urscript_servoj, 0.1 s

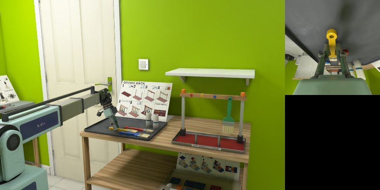R joints -6 90 176 176 -23 -92 -85, 860 -2 824, 1 -39 -92, 100 1 0, 20. Torso joints 545. Base. Camera -462 -796 1337, 89 41 -19, 41 -91 -2
servoj([-0.1056, 1.5694, 0.176, 0.176, -0.3959, -1.6042, -1.4777])
rq_move(202)
set_torso([0.545])
set_base([0.000, 0.000, 0.0000])

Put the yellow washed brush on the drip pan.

servoj([-0.1042, 1.5956, 0.175, 0.175, -0.3953, -1.6164, -1.4654])
rq_move(234)
